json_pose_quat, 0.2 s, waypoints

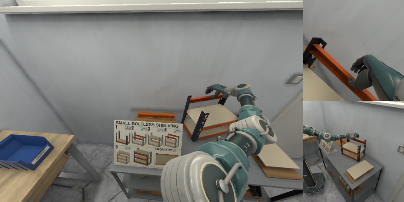R 62 -880 296, 33 -28 -90, 76 -48 43, 24, tips 16 30 124, 21 68 125, 4 69 125, -13 68 121, -27 70 109. Base. Head -58 36. Camera 94 -82 731, 43 -68 -60, -85 -53 0
{"arm": {"position": [0.062, -0.880, 0.296], "rotation": [0.205, 0.858, 0.465, 0.082], "gripper": 0.024, "thumb": [0.016, 0.030, 0.124], "index": [0.021, 0.068, 0.125], "middle": [0.004, 0.069, 0.125], "ring": [-0.013, 0.068, 0.121], "little": [-0.027, 0.070, 0.109]}, "base": [0.000, 0.000, 0.000], "head": [-1.015, 0.635]}

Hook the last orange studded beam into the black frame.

{"arm": {"position": [0.061, -0.878, 0.315], "gripper": 0.016, "thumb": [0.016, 0.038, 0.122], "index": [0.021, 0.062, 0.124], "middle": [0.004, 0.065, 0.125], "ring": [-0.013, 0.069, 0.121]}, "head": [-1.016, 0.635]}
